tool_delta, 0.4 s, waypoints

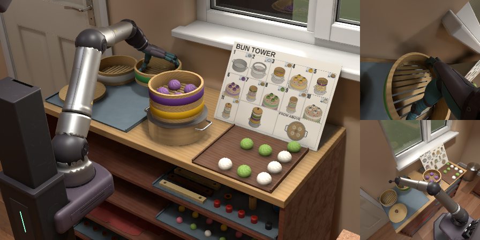R -138 952 1978, 0 100 0, 96 0 28, 96, tips 15 -32 110, 21 130 107, 4 127 110, -12 130 105, -31 125 84. Base. Camera 1045, -2 52 86, 100 5 0

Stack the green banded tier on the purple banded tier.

R441498402500500500500t503482483i500500500m499512492r499504497l500500499 B500500500
